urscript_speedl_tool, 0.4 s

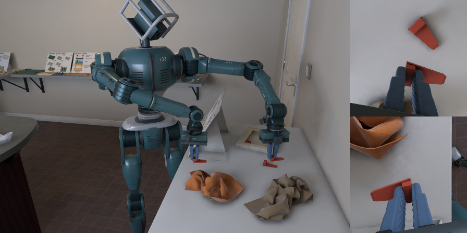R 70 583 1022, -1 100 0, -99 -1 17, 11. L 405 568 992, 0 100 1, 100 0 7, 11. Base. Camera 649, -1 35 94, 100 3 0

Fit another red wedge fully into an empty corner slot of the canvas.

speedl(in_tool([0.000, 0.000, 0.000, 0.00, 0.00, 0.00]), a=5) # right
rq_move(255) # right
speedl(in_tool([0.237, 0.079, -0.013, -0.01, 0.00, -0.13]), a=5) # left
rq_move(234) # left
set_base([0.000, 0.000, 0.000])
